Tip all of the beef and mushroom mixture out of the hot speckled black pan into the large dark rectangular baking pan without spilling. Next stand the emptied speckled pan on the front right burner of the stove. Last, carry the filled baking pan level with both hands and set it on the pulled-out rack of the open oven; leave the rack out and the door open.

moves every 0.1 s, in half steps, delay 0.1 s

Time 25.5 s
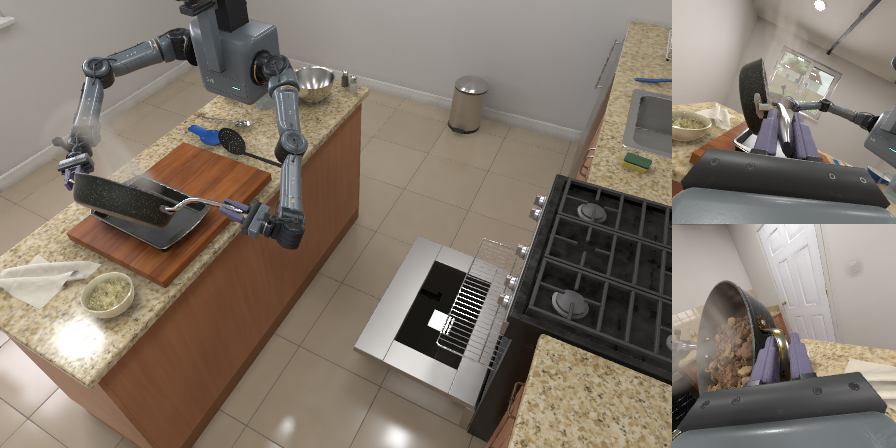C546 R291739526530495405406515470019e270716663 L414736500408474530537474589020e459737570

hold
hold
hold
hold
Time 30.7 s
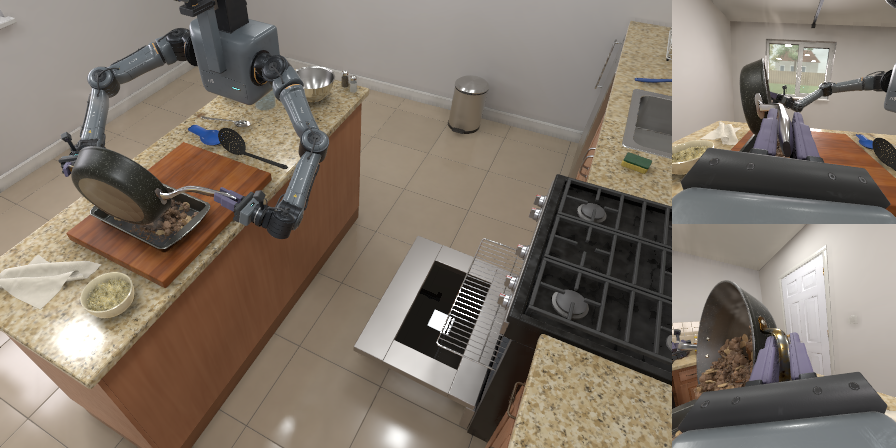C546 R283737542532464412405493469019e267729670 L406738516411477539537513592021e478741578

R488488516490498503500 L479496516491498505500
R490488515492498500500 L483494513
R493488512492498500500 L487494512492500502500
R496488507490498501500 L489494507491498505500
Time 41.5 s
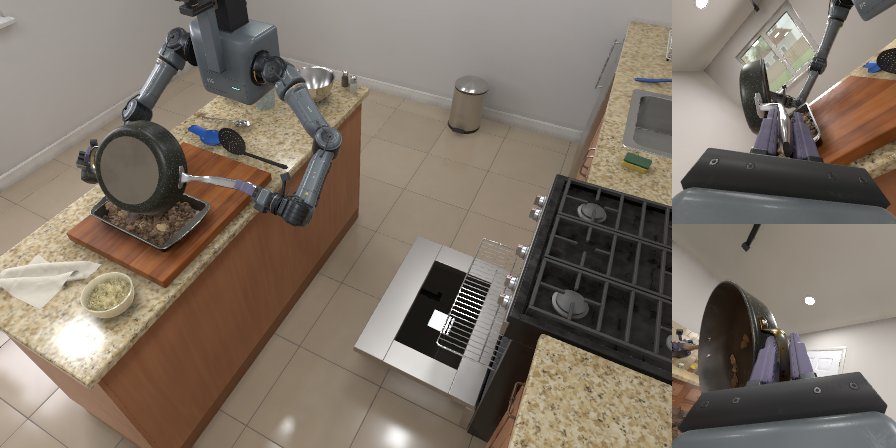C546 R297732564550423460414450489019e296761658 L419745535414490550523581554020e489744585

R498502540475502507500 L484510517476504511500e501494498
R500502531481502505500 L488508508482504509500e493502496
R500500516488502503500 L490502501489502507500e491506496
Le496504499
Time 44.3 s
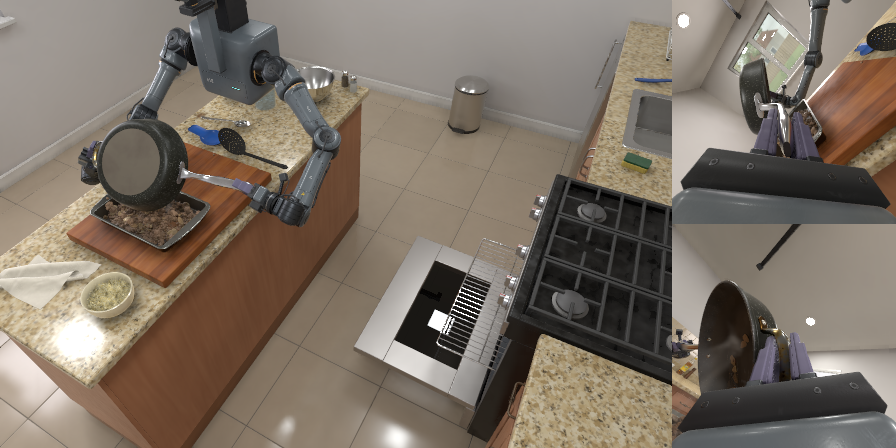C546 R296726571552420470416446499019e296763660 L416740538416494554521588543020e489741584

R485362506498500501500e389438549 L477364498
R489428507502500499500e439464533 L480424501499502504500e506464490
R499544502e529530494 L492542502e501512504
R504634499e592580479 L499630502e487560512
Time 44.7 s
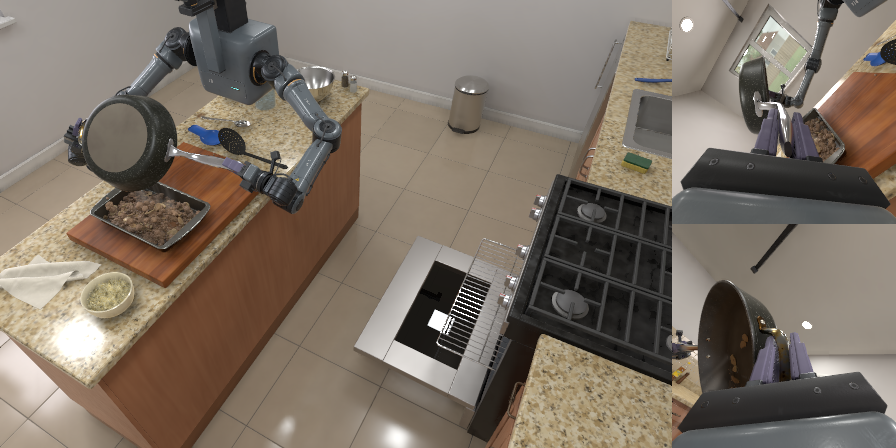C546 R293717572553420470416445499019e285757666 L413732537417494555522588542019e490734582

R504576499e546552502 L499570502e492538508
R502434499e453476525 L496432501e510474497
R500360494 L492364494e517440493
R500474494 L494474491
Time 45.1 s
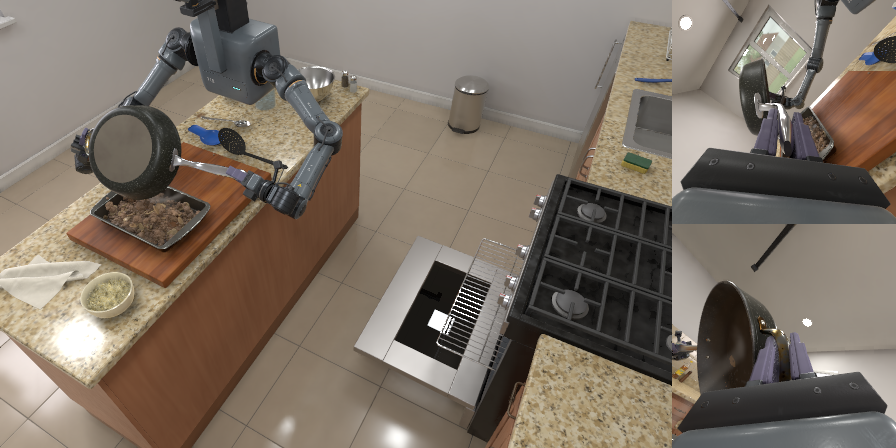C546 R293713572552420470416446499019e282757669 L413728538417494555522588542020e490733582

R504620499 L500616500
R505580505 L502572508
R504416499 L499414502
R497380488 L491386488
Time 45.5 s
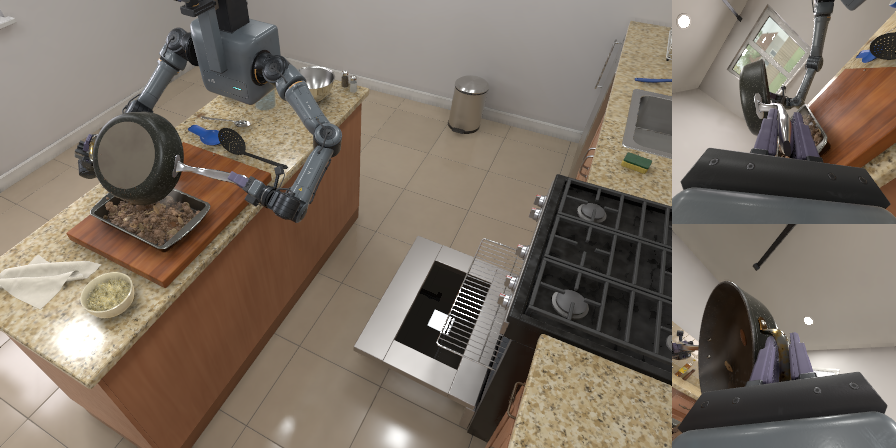C546 R294719573551420468415447498019e284759668 L414733539417493555522587544020e490735582

R500520492 L493522489
R507644504e597580476 L504638505
R508620506e577562485 L505612509
R499534498 L496532499
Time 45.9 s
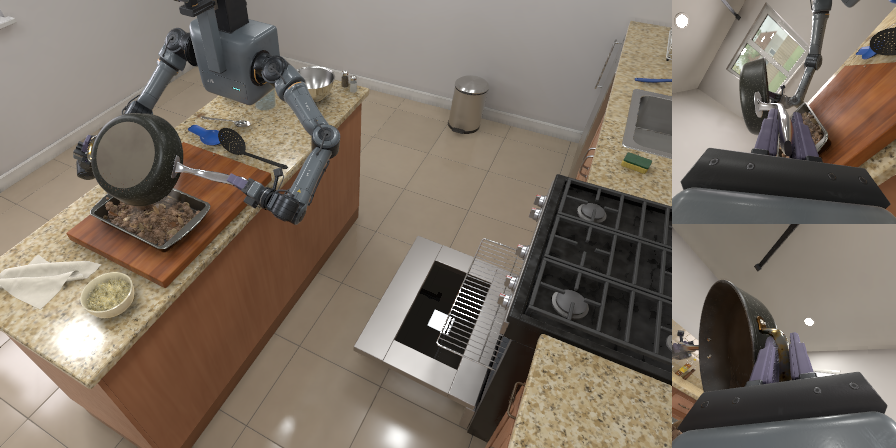C546 R294734574551420469416446498019e294767665 L414748539417494555522587543019e487742583

hold
R500492494
hold
hold
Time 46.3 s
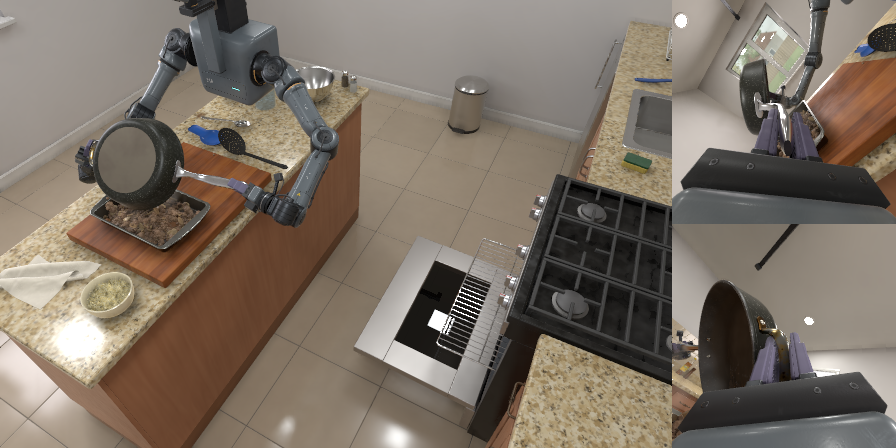C546 R293734573552420469416446498019e295766665 L413748538417494555522588543019e487742583

hold
R492476469519500493500 L490472480520498497500
R483460445541498485500 L484450465541496489500
R476460436549498482500 L478444458546496487500
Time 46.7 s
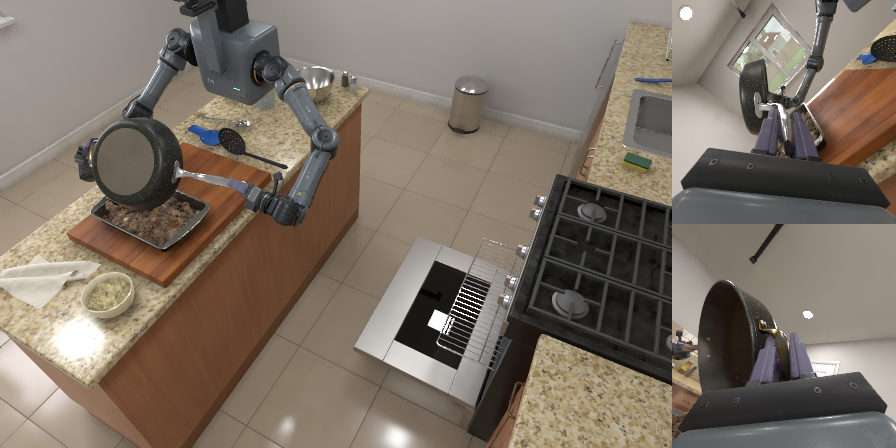C546 R292729567548423458413451490019e286761668 L412743535416490554527578556019e486741582

R478470434551498482500 L480448456546496487500
R482482434551500482500 L483454453546494487500
R482486434551500482500 L484456448546494485500
R482492434549500482500 L481462447546496485500
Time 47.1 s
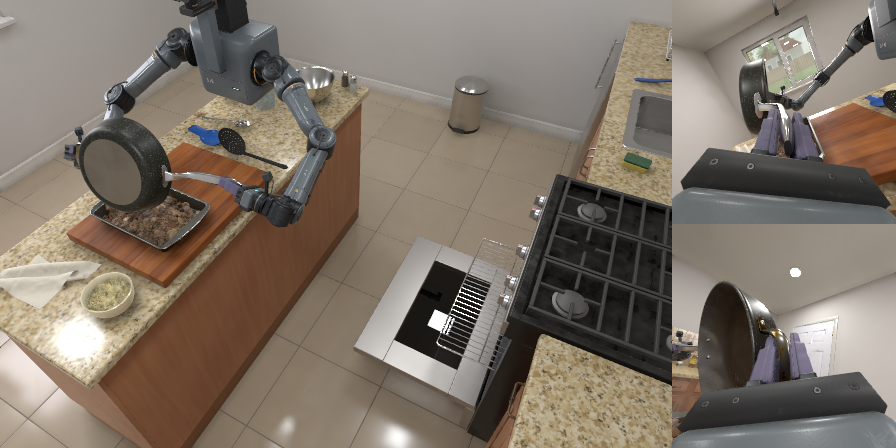C546 R287726553538439431408471475019e272748675 L409733525414481548535548581020e483739579

R483496438550500484500 L482470449546496485500
R490500449550500484500 L488476456546494485500
R496504462549500482500 L492478465545494484500
R503510472549500482500 L498482471545496484500
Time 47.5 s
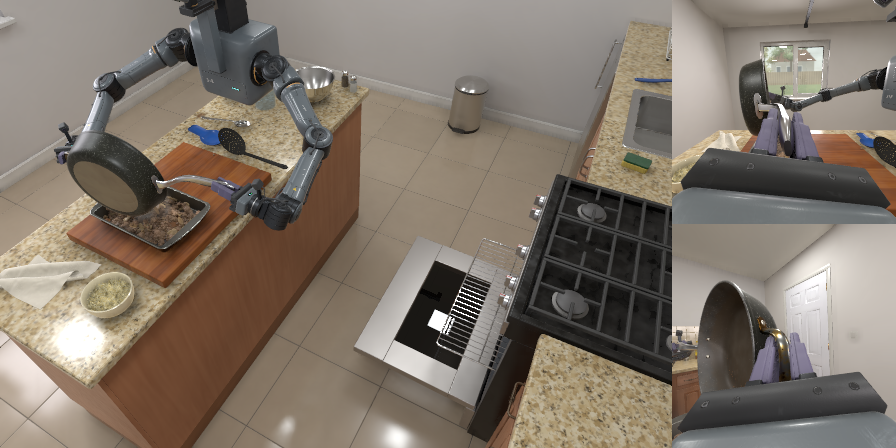C546 R284727542532465412405494468019e265737678 L407729516411476540539510592020e482737578

R507512481549498482500 L502486479545496484500
R511516489549498482500 L504492484545496484500
R511520493547500483500 L505498486545496484500
R507524496547500483500 L500504485545496482500
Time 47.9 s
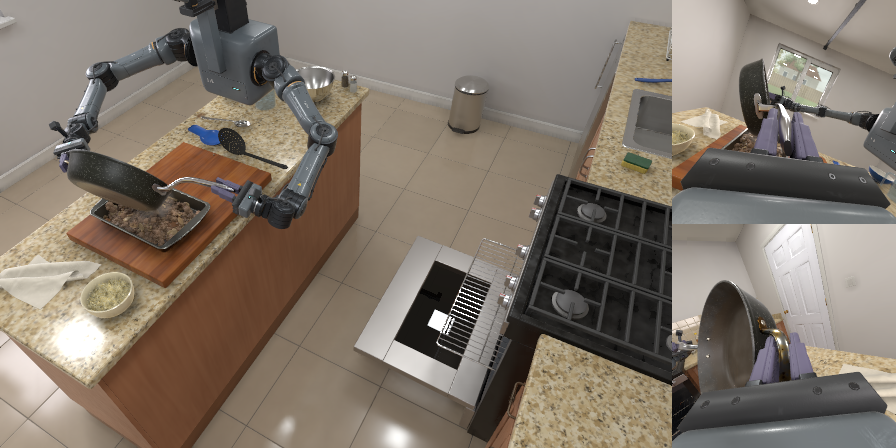C546 R285734539529500404407522472019e261728682 L408728512408475529537465586020e487735580

R494526502547500483500 L485508483545498482500
R459526526547506483500 L445510488543502482500
R421522553543510484500 L404508497539508483500
R400516573538512486500 L377508506533510485500
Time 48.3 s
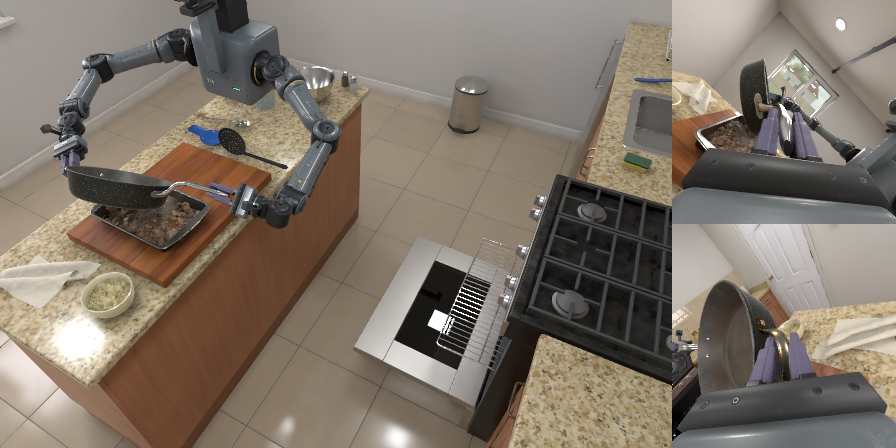C546 R277741545527526407409539485019e258720686 L397730511406477525534436569020e486733578

R395516580534514487500 L371508514527512484500
R401518585529514486500 L375512520525512485500
R406520588529514486500e487474558 L378514525525512485500
R411526593531512483500e489472553 L382520532525512485500
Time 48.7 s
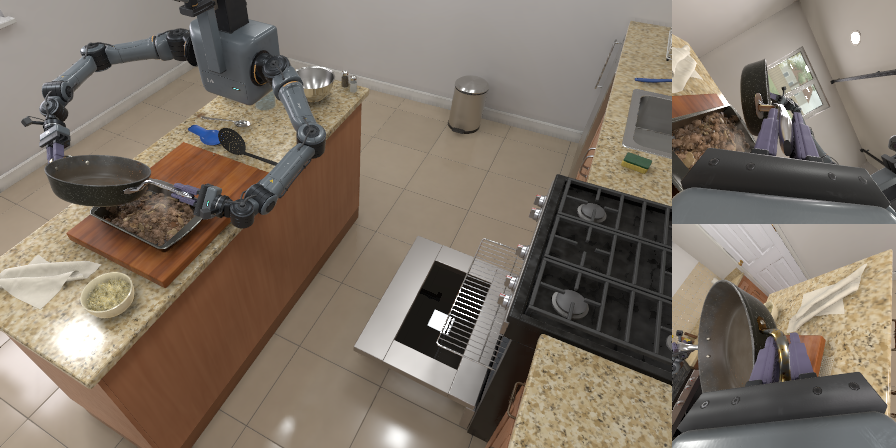C546 R255747565522545413414550504019e255715699 L370733515406482529531418549019e473732572

R415526598531512483500 L384522538524512483500
R421528605531512483500 L390524545524512483500
R425526605529514484500 L393522550522512484500
R428528609527514484500 L396526553521512484500
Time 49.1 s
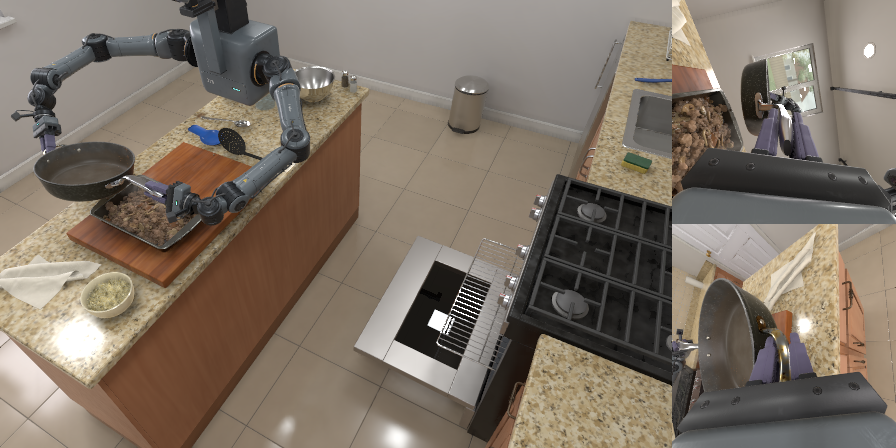C546 R238754587522560423422558523019e254711711 L346739525407486534524407527019e460734569

R435524603521514484500 L404524551519508485500
R457510555502516485500 L436514524516490491500
R479494506484518486500 L470502489514468496500
R491486482475522484500 L490498472512456497500
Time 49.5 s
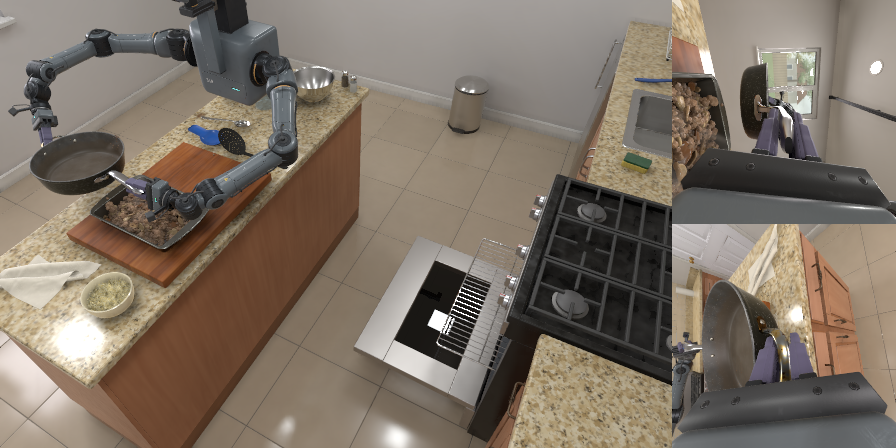C546 R229758601522560423430565531019e254713720 L331743531405488527517402513018e455738570

R490482480471526483500 L494494469512454499500
R484484486473530485500 L492496471512454499500
R480486489477530484500 L492496471512456499500
R482486488477530484500 L497496468512454497500
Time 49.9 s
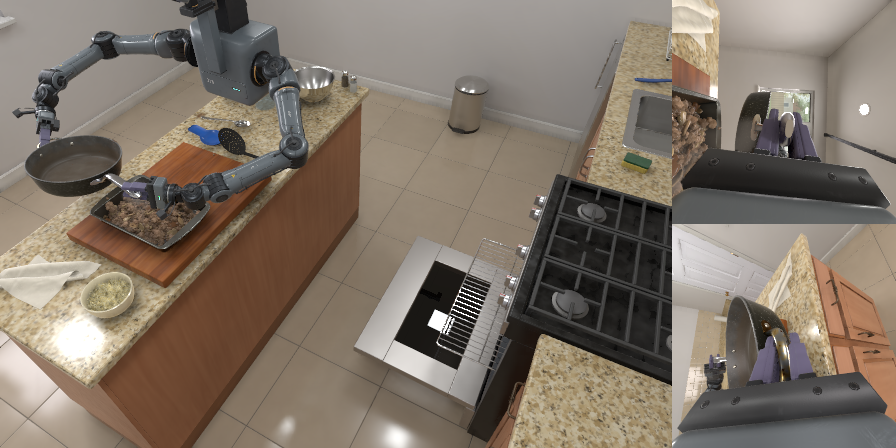C546 R227756597514541410443578527019e255718727 L329743525401487495512401508018e462743573

R482484486475534484500 L499498465513452494500
R481488493477534484500 L499498467512454492500
R479488493477534485500 L500500469510454491500
R477488492479538485500 L500496469509454494500
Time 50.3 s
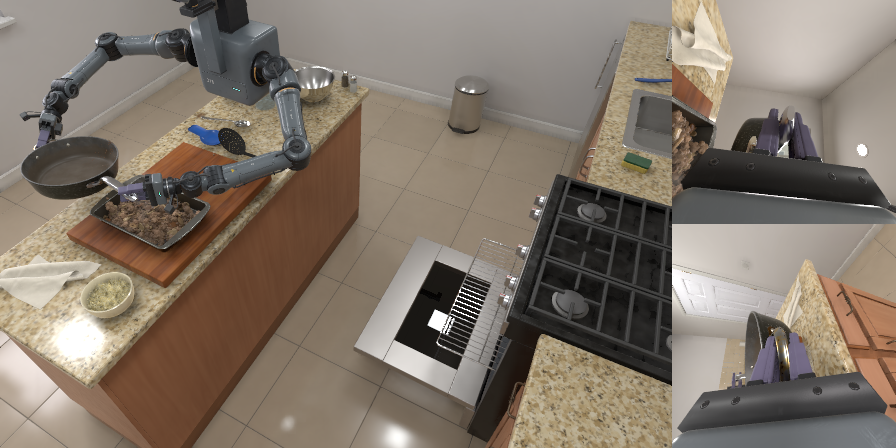C546 R226755595501525403458588523018e256721731 L328743519408494462507400501018e462746574

R475486492481540484500 L502498470509456494500
R481494499491528490500 L506498478505472495500
R482494501497516497500
L507494488498496499500
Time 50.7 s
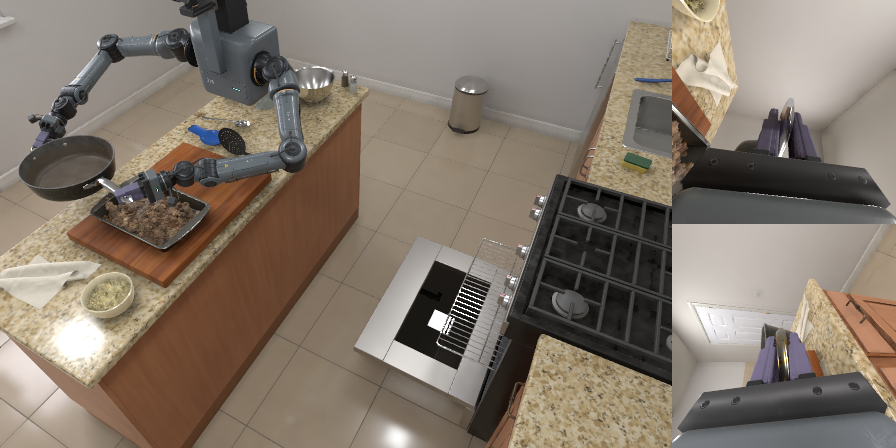C546 R224754593486517402471593521018e256723731 L327744517417499445504400496018e459748574

L508492490
B500501501
B500505507
B502514520
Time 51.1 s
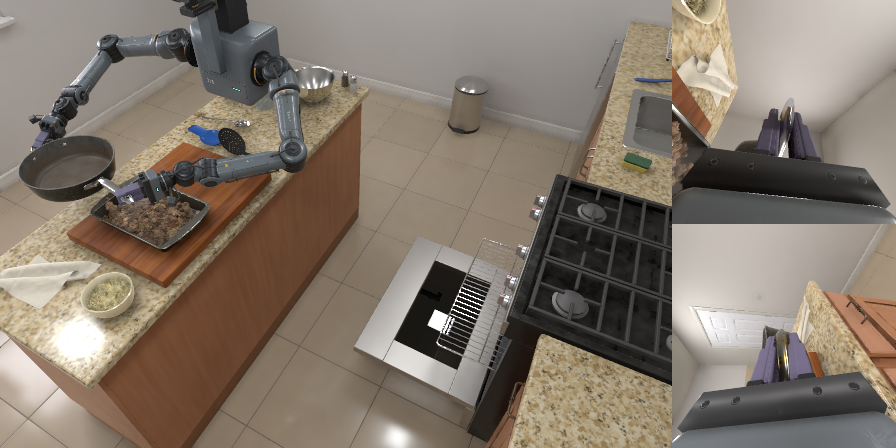C546 R225754592486517402471593520018e257723730 L329744516417499444504400496018e461748574

B503524534
B504532547
B505539557
B505545565
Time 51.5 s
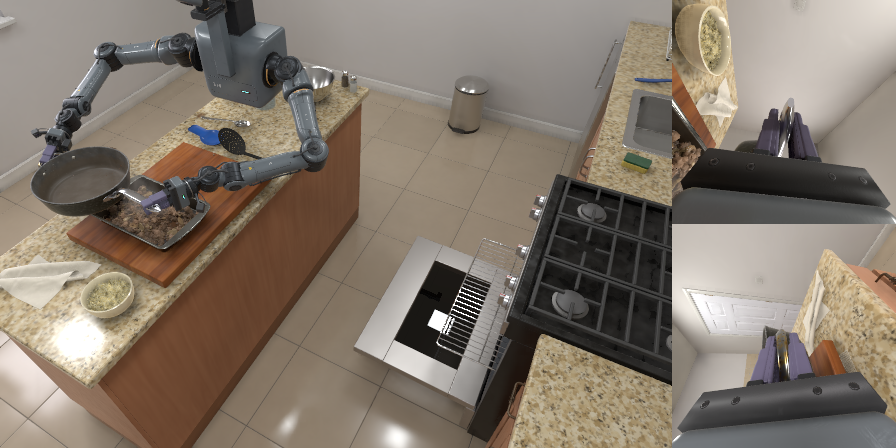C546 R251754561500517401468593516018e263723702 L364744500425499433505400497018e486748576

R492496502 B505548570
B504549572
B504549571
B504546567
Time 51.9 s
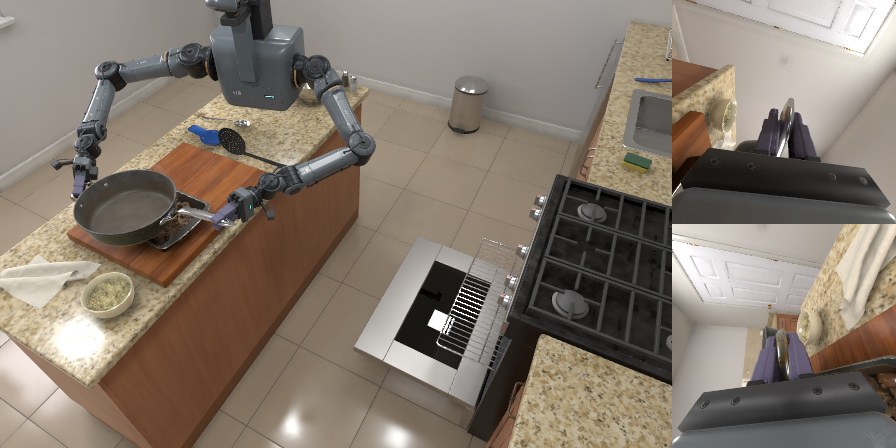C546 R307754516523517404465593508018e282723661 L432744485444499417505400498018e527748586

B504541561
B504535552
B504527540
B503518527
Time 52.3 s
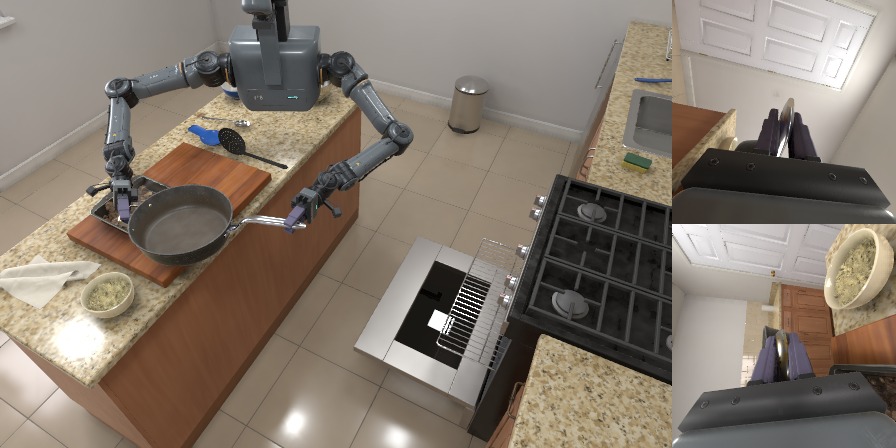C546 R343754498536517408465593503018e301723634 L471744483456499410505400499018e555748600

B501509513
B502504508
B507507515
B515515529
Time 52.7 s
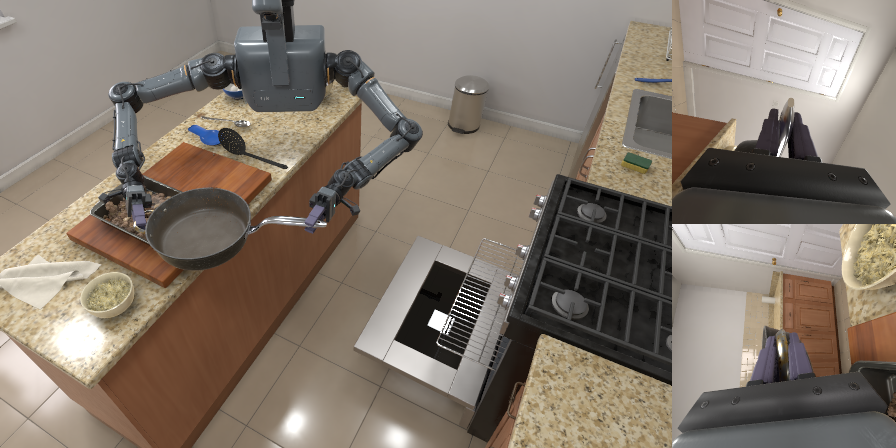C546 R354754491541517410464593502018e306723626 L483744484460499408506400499018e562748603

B522523544
B526529556
B530533564
B532536569
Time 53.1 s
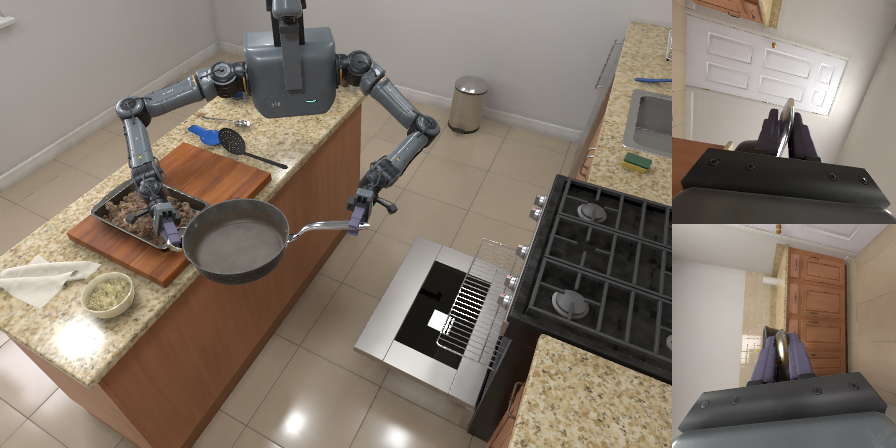C546 R402754466556517419464593495018e327723594 L530744481477499403506400500018e583748612

B533538572
B533538572
B532536569
B529533563
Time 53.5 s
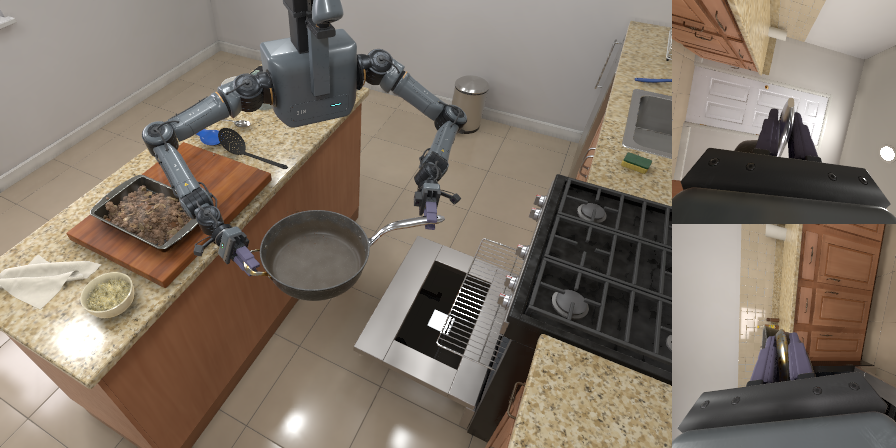C546 R457754449571517431466593488018e364723556 L580744489496499400506400501018e609748630

B525528554
B520522543
B514515530
B507507516
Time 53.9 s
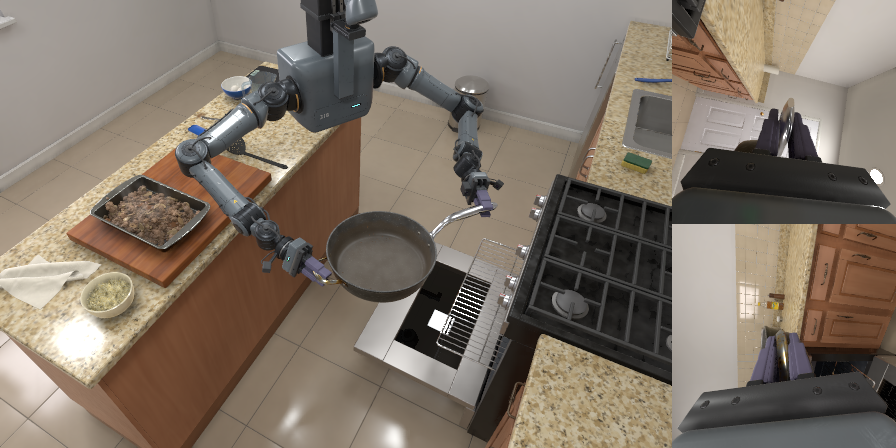C546 R498754444579517442468593484018e390723537 L614743500510499401505400502018e624748644

B504502507
B509501513
B520504527
B530507542
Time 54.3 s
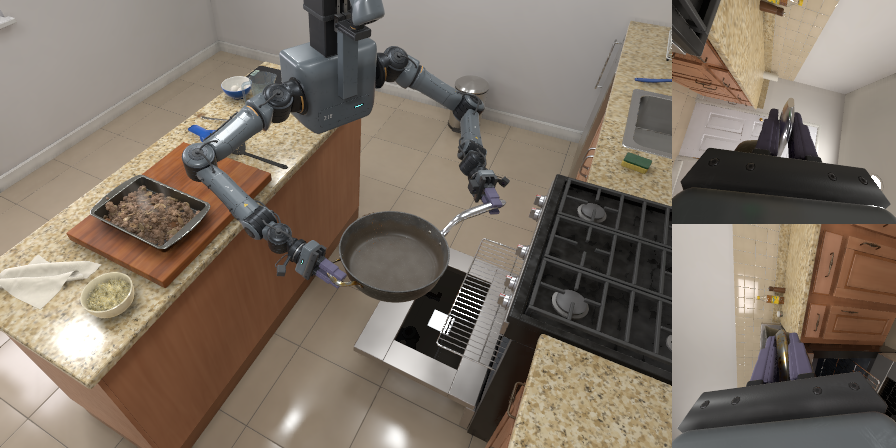C546 R509754442582517445469593483018e399723530 L622745503515499401506400502018e627748647

B539510554
B545512563
B549513569
B551513572
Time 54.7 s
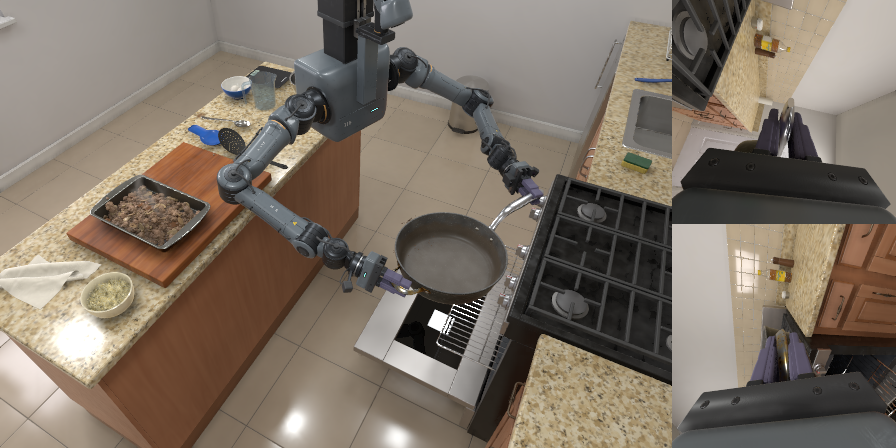C546 R561754435591517462473593477018e436723501 L661744517533499406505400503018e638748659

B550513572
B548512568
B543511561
B536509551
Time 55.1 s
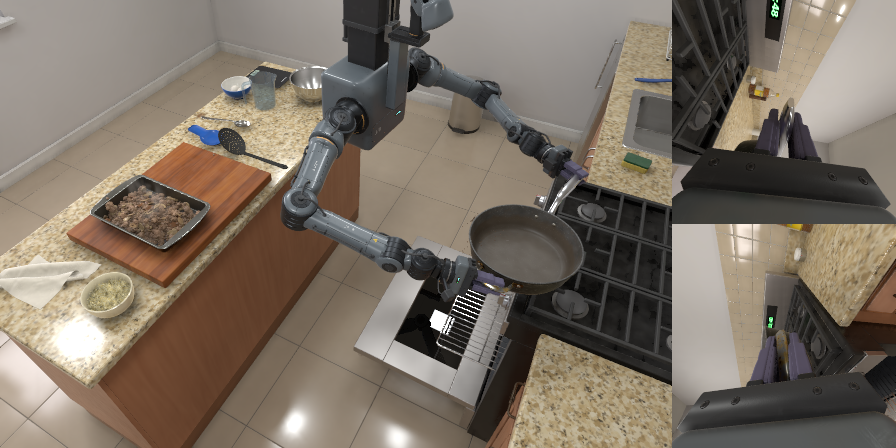C546 R620754440597517481478593472018e483723478 L701744540552499415504400504018e648748674

B528507540
B518504526
B508502512
hold
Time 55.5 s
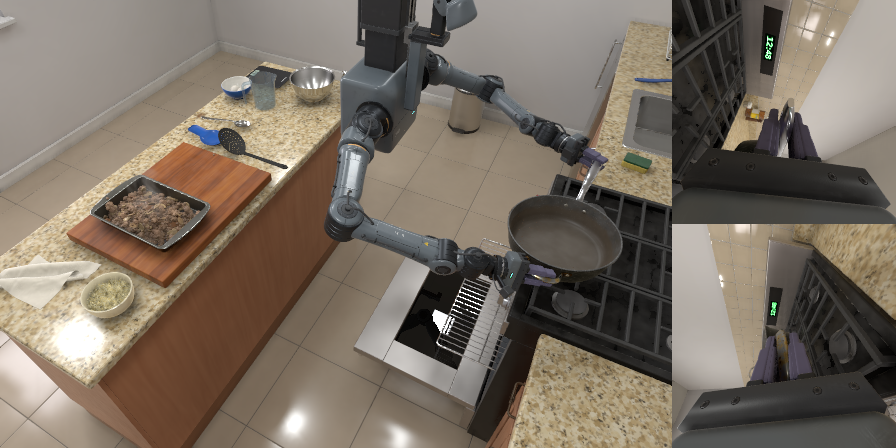C546 R644754445598517490481593470018e504723471 L716743552559498419503400504018e651748681

hold
hold
hold
R518508474500500500500 L517508471500500500500
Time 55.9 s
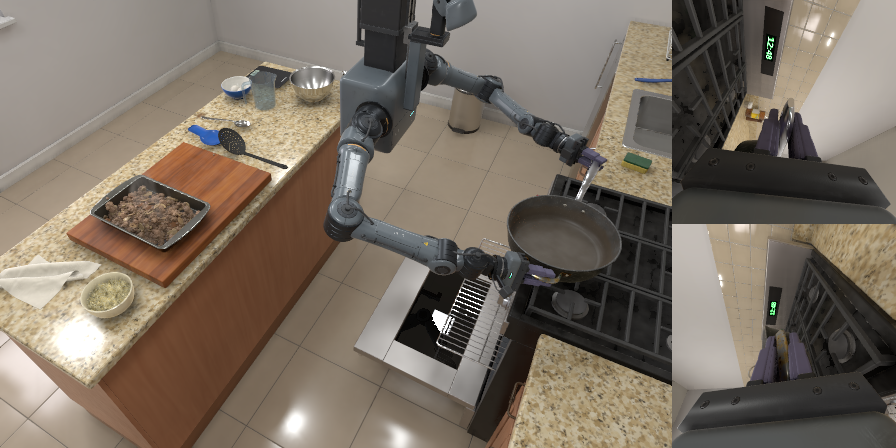C546 R643754445598517490481593470018e504723472 L715744552559499419504400504018e651748681

R532524450 L527524441
R538530440 L532530429
R542532447 L531534431
R542544455 L529542438
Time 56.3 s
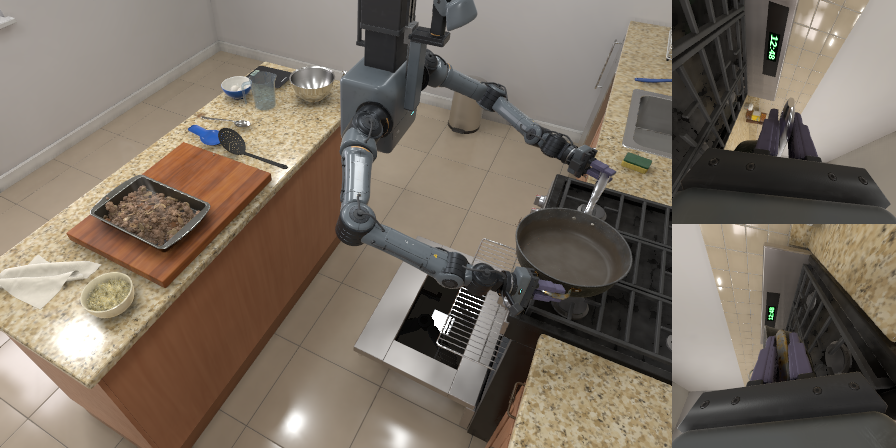C546 R650761433598516490482594471018e515729471 L722751539559499419504400505018e652751666

R543548459 L530546442
R542554466 L527552447
R540556472 L523556454
R530550488 L511550470
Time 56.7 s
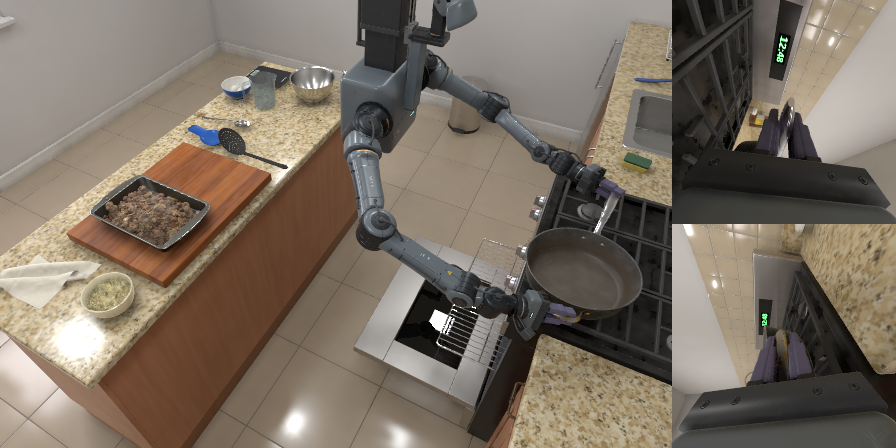C546 R657773424598516490482594471018e529736474 L729763530559498419504400505018e649754650

R517538502 L500536484
R511528509 L492526488
R511518509 L493518489
R513512509 L494510487
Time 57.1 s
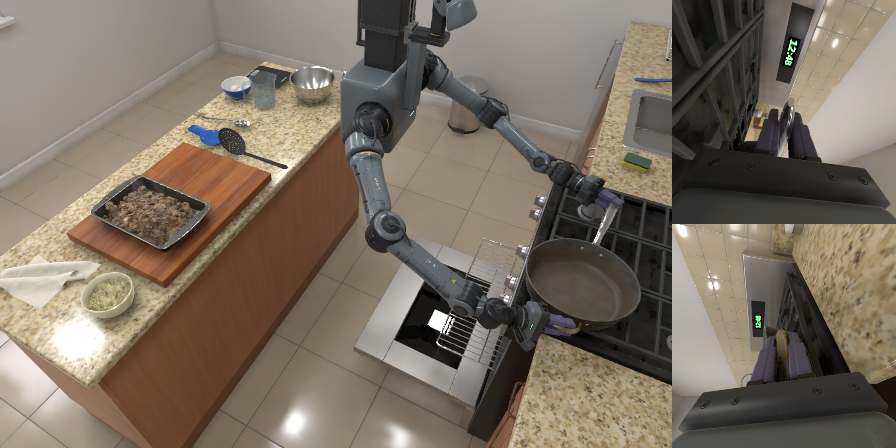C546 R657781423598517490481594471018e533740476 L730771529560499420505400505018e647756647

R513508509 L494506487
L492504488
hold
hold
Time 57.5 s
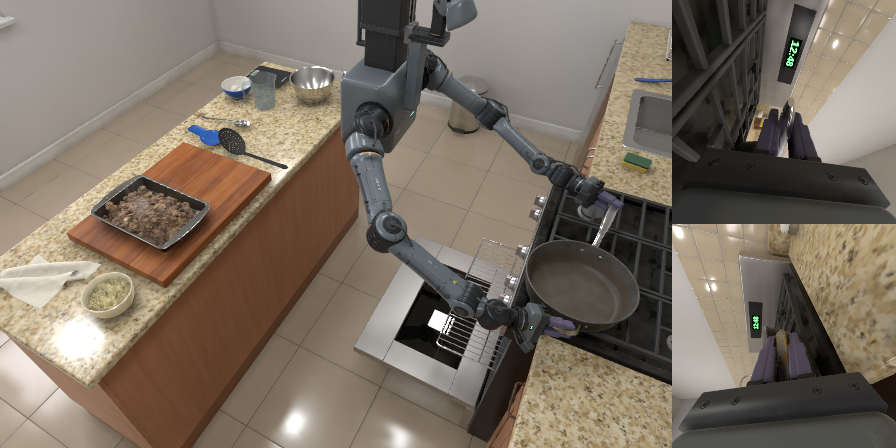C546 R658782423598518489480594472018e533740476 L730772529560499420505400505018e647756646

R511504509495500497528 L491504490501504498528
hold
R509504512494498500500
R509502512
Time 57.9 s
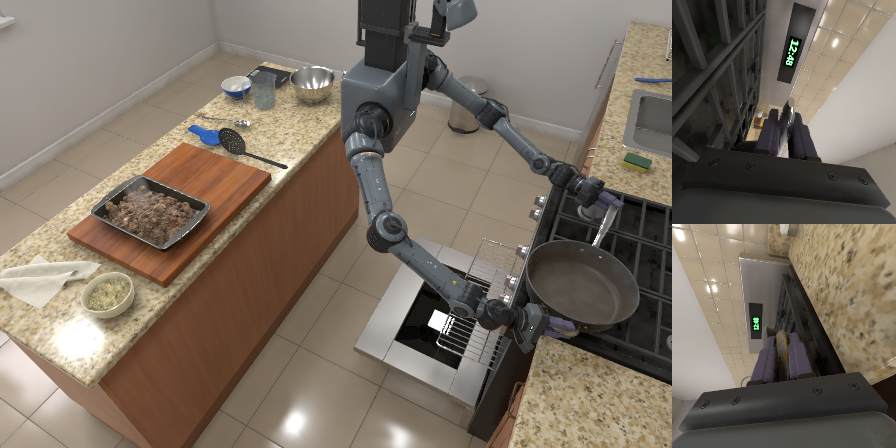C546 R658782423598517489480594472026e534741476 L730771529559498419504400505018e647756646

hold
hold
hold
L501502502
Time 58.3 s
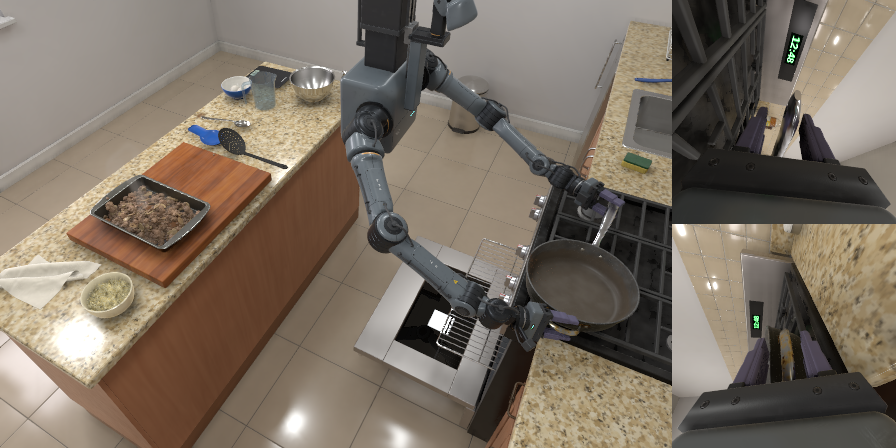C546 R659782423598517489481593470046e534741476 L729772528558499419504400504046e647756646

R493502504 L496502507
R456494508 L473502538
R418488510 L451502569e504516605
R398482507 L436498584e500512616
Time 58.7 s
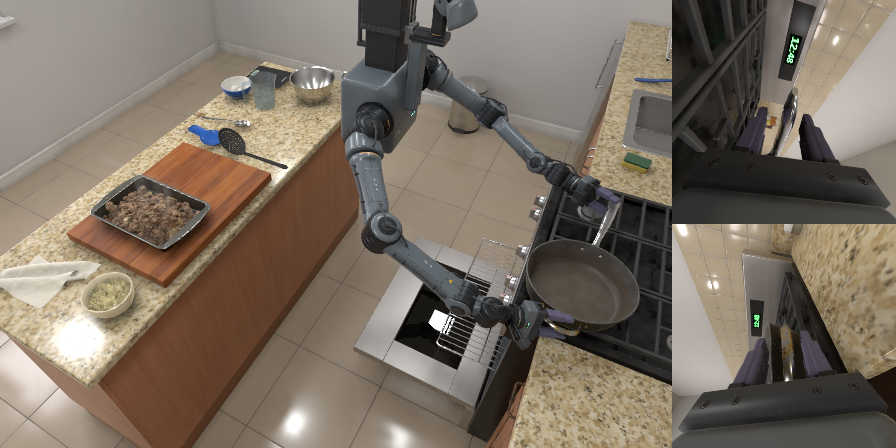C546 R650781425598517489480593470046e523739474 L724772536559499419504400504046e648758658

R409474510500498500500 L440490576e495504605
R434472539494490502500 L465480555499504498500
R456480574488482508500 L486476533501508498500
R475488592482478511500 L497476519503510497500
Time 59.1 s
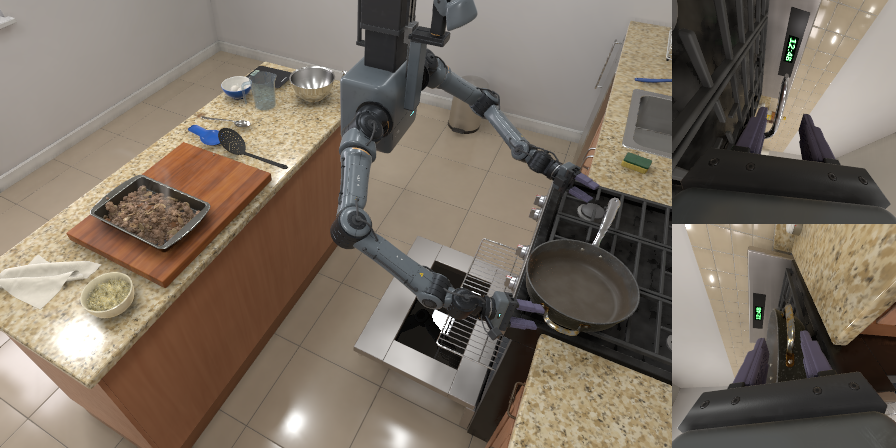C546 R634776434598519494480591464046e505730473 L715769548556499417503400503046e647757675

R489492598480474512500 L499476513505512496500
R496494601478472512500 L498478509505514496500
R498494600478472512500 L498480507505514496500
R498494598478472512500 L500480506505512496500
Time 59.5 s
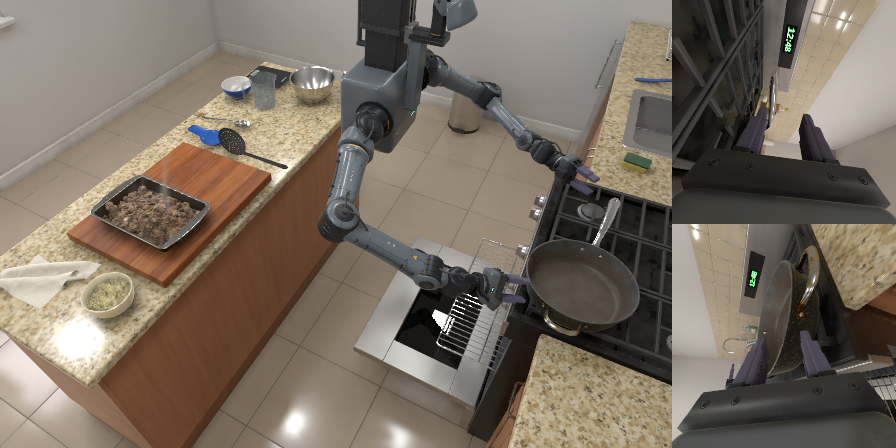C546 R633774456595528509481582447046e499725473 L714764551548501412501400499046e649752680

R497496596479472514500 L500480506505512496500
R497496596479472514500 L500482508507512496500
R497498594478472512500 L500482508507512496500
R497498594478472512500e509484495 L498482507505512496500
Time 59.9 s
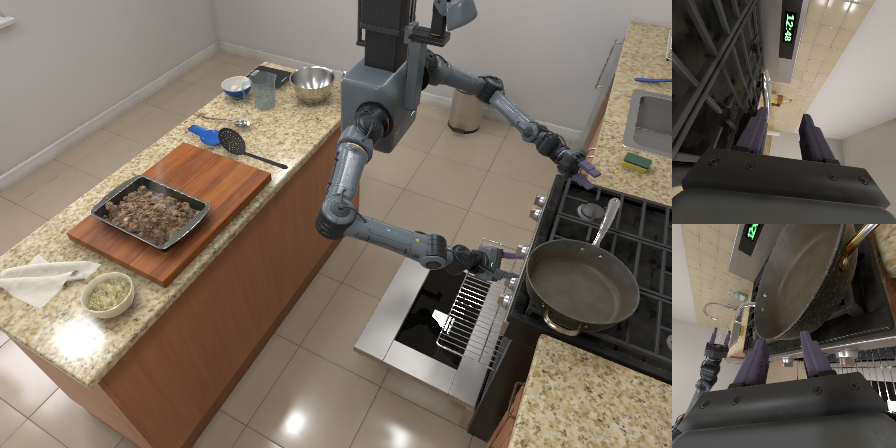C546 R632773477589540523486570430046e498722473 L714760552540504409497400494046e651748683

R494498593481472514500e517490495 L500480506505512496500
R494496591481472514500e517494495 L500482506505512496500
R492500593479472514500 L500482506505512496500
R494498591478474512500 L500486506505512496500
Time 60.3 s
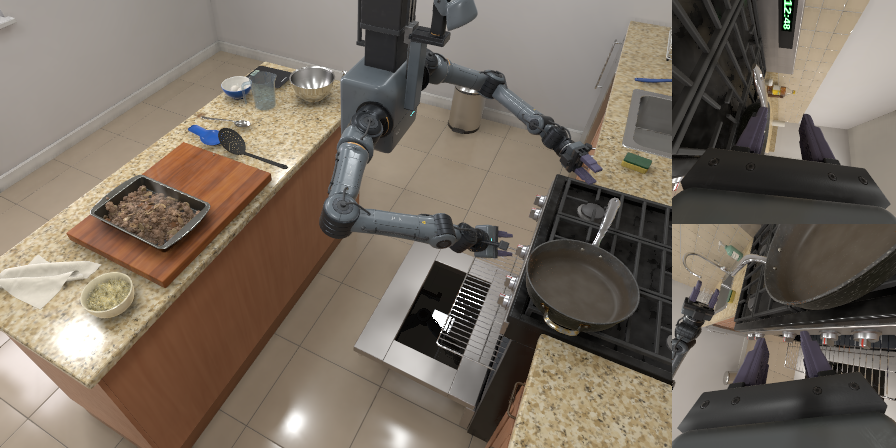C546 R631773497578553533496557418046e502720472 L714757554532507406494401491046e653743684

R491500589478474512500 L500480506505512496500
R489500588479472514500 L500484506505512496500
R486498587479474514500 L502484506505512496500
R484500585478474512500 L502486506505512496500
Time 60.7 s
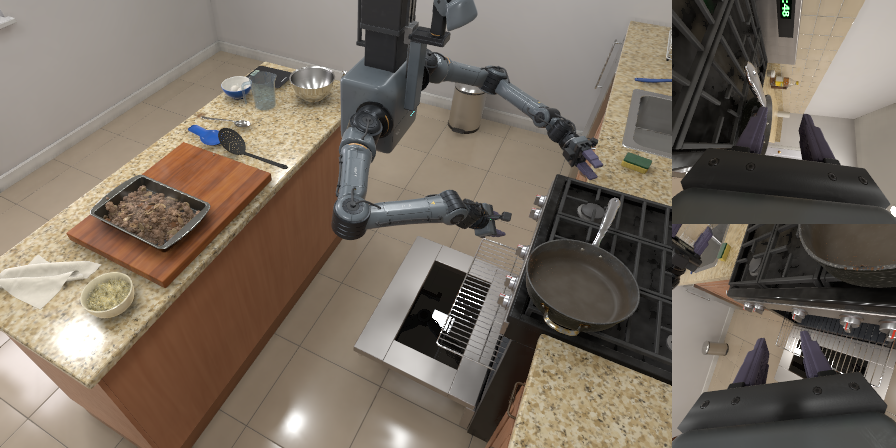C546 R628773519564567537510541409046e511720470 L714752555523510403490401488046e654739685

R479502584479472514500 L500484508505512496500
R477502583481472514500 L500488508505510496500
R475502582480474512500e569484502 L502488506505510496500
R471504583478474512500 L502488506505512496500
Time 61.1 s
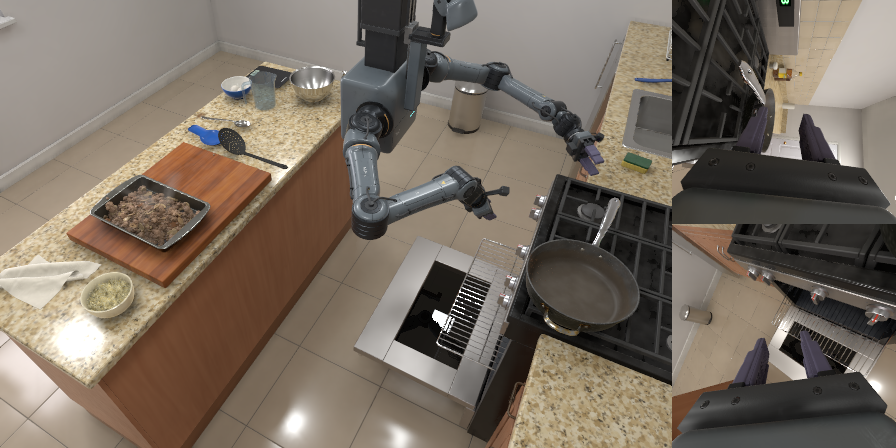C546 R622774538549579538526528408046e525718470 L714749557515513402486402485046e655735685

R468502581479474514500 L502486506503512497500
R468502581479472514500 L502488506503510497500
R468502579479472514500 L502490506505510496500
R464504580479474514500 L504490505506510498500
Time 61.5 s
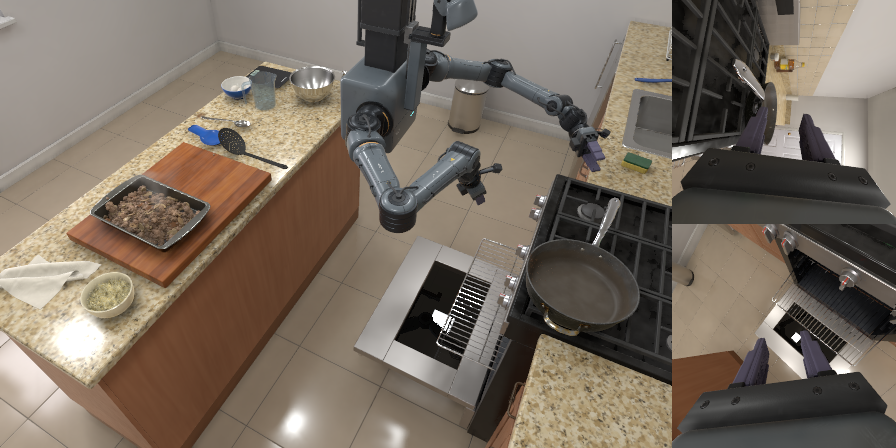C546 R616774553535587533540518410046e545714474 L714747558508516402483403483046e657731684

R464502580478474512500e607466543 L504488505506510498500
R461502579478472512500e605436558 L504488505505510496500
R459502578479474514500e600410570 L504490505503510497500
R456504574479474514500e594410586 L502490506503510497500
